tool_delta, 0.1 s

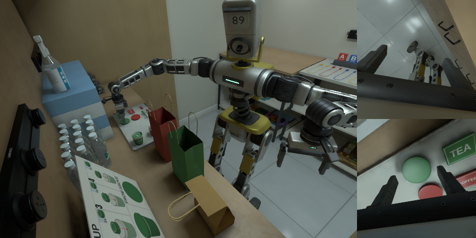R -409 634 962, 0 100 0, -29 0 96, 78. L 352 502 397, 0 100 0, -95 0 32, 110. Base. Camera 1574, -5 57 82, 100 9 0

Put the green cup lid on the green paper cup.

R500500521500500500500 L500500500 B500500500
